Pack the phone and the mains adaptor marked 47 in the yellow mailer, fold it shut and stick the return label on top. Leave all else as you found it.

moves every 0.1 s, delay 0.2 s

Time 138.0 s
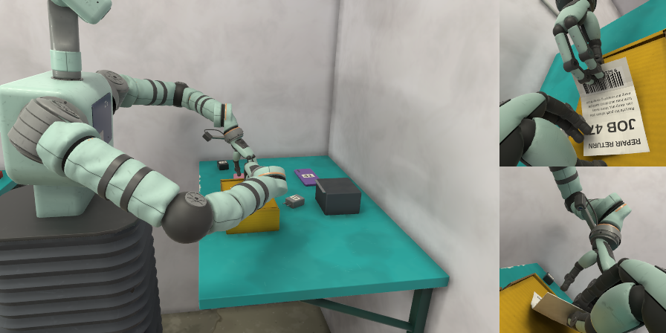C521 R496606498485579560482438577000t511534603i517541604m503545605e469576395 L493608518499600500420499560031t512482604i517439605m504439605e432556591

R499508496t503513495m501497499 L500509492500500499500
R499504497t503514494 L499506497
Rt503516493i499488494 L498505499i501499501
R498500500t503517493 Li501498501
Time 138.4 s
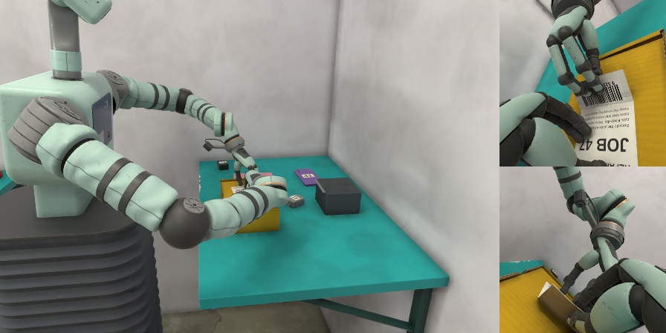C521 R496610497485579560482438577000t512534604i518542605m503544604e468578395 L494612513500600500420500560030t512482604i517440605m504439605e434560589

hold
Ri502485493 Lm500498501
Li501497501
Rt503513495i502488494
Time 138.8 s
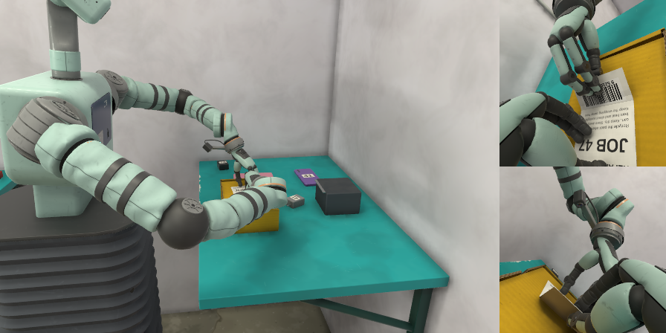C521 R496610496485579560482438577000t511534604i515541604m504544604e467578395 L494612513501600500420501560030t512482604i517440605m504439605e434561589

R499499501t501505499i500496499m500499500 L499503500
R499498502t499500500i499501500m500501500 L499502500i501496501
R499498502t499499500i499502500m500502500
R499498503t500498499i499502499m500503500 Li501496501m500497501
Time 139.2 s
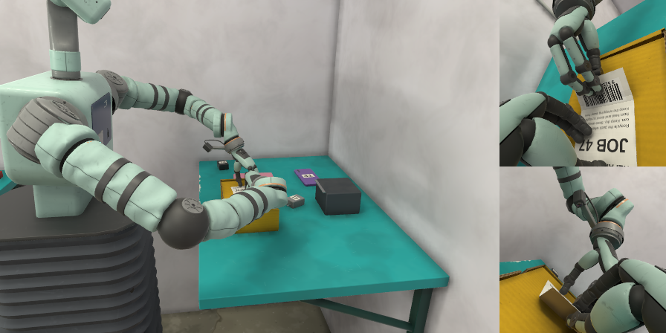C521 R496610496485579560482438577000t511533604i515542605m504543604e468578395 L494612513501600499420501560030t512482604i518440605m504439605e434561589

Rt500498499i499503499m500503500
R499498502t500493500i499508500m500506500
Rt501490501i500510501m500507501
R499498501t501490501i502508501m500506501
